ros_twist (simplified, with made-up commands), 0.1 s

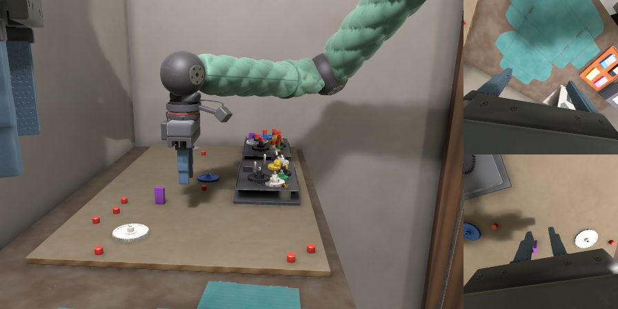R 506 -492 891, 0 -1 -100, 42 91 -1, 32. L 740 -13 1093, 0 0 -100, 0 100 0, 110. Base. Camera 693 297 1153, -33 -91 -26, -94 34 0

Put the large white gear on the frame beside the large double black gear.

right_twist: {linear: {x: 0.199, y: 0.113, z: -0.026}, angular: {x: 0.00, y: 0.00, z: 0.00}}
right_gripper: {position: 0.032}
left_twist: {linear: {x: -0.004, y: 0.001, z: 0.003}, angular: {x: 0.00, y: 0.00, z: 0.00}}
left_gripper: {position: 0.110}
cmd_vel: {linear: {x: 0.000, y: 0.000}, angular: {z: 0.00}}
